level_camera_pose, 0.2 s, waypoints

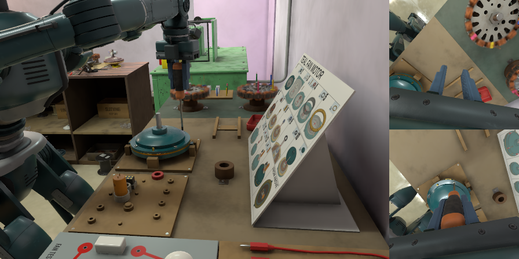R -52 199 868, -1 100 0, 91 1 -41, 29. L -53 189 1114, 0 100 0, 89 0 46, 30. Base. Camera 386, -2 36 93, 100 5 0
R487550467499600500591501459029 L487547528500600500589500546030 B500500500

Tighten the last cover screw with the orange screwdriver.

R487550467499600500560501420000 L487547529500600500589500546030
